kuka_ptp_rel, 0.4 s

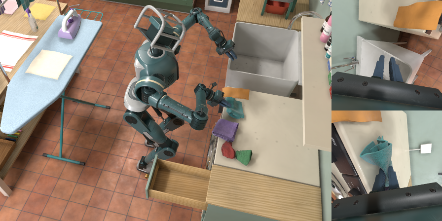R joints 88 23 -109 122 -162 91 18, 492 -46 905, 88 1 -48, 48 0 88, 9. L joints 94 69 -78 131 64 -78 -29, 475 252 1029, 70 -3 -72, -72 2 -70, 14. Torso joints 328. Base. Camera 399 -1351 2458, -14 60 -79, 97 23 0

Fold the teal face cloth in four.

R: PTP_REL {A1 4.87, A2 -5.01, A3 -9.65, A4 1.19, A5 -2.01, A6 2.53, A7 10.61}
R: GRIP(6.0)
L: PTP_REL {A1 0.15, A2 0.00, A3 0.09, A4 -0.05, A5 0.20, A6 -0.10, A7 -0.09}
SET_torso({t1 -1.2})
